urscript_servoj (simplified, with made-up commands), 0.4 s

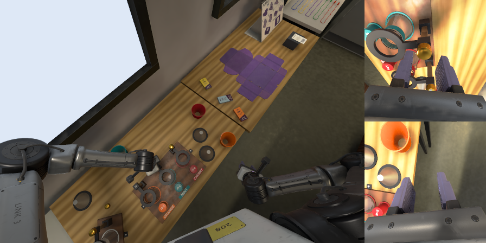R joints -5 64 -77 135 -19 -93 -50, 142 -330 229, 39 -39 -83, -70 -71 0, 40. L joints 76 22 -133 115 52 -55 -149, 315 103 216, 0 0 -100, 98 19 0, 40. Torso joints 639. Base. Head -20 69. Camera 213 -19 962, 34 -12 -93, -34 -94 0
right: servoj([-0.0872, 1.1210, -1.3472, 2.3639, -0.3356, -1.6202, -0.8656])
right: rq_move(148)
left: servoj([1.3247, 0.3828, -2.3203, 2.0007, 0.9000, -0.9668, -2.5987])
left: rq_move(147)
set_torso([0.639])
set_base([0.000, 0.000, 0.0000])
set_head([-0.3495, 1.2000])

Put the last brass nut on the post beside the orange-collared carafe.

right: servoj([-0.0880, 1.1187, -1.3480, 2.3606, -0.3367, -1.6194, -0.8649])
left: servoj([1.2844, 0.5696, -2.2461, 2.1177, 0.8488, -1.0584, -2.4245])
left: rq_move(115)
set_torso([0.640])
set_base([0.000, 0.000, -0.0001])
set_head([-0.3475, 1.2000])
